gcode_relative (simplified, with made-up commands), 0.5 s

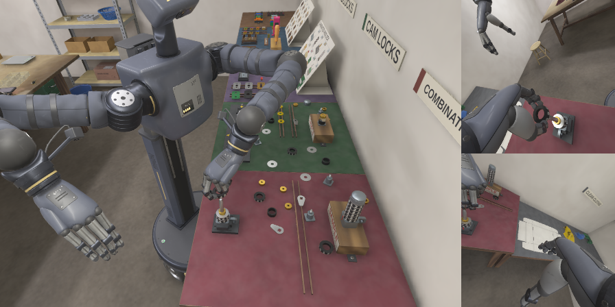R 330 -500 273, 0 0 -100, 100 9 0, 96, tips 15 -12 123, 21 106 124, 4 106 125, -13 107 122, -28 104 102. L 404 -200 173, 0 0 -100, 26 97 0, 31, tips 16 -25 124, 24 -71 125, 7 -72 125, -10 -43 56, -22 -42 51. Camera 759 -568 753, -48 58 -66, 79 60 -5

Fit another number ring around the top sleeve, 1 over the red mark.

T2 G91 G1 X-0.8 Y0.0 Z-45.3 A0.0 B0.0 C-0.4 S16.5
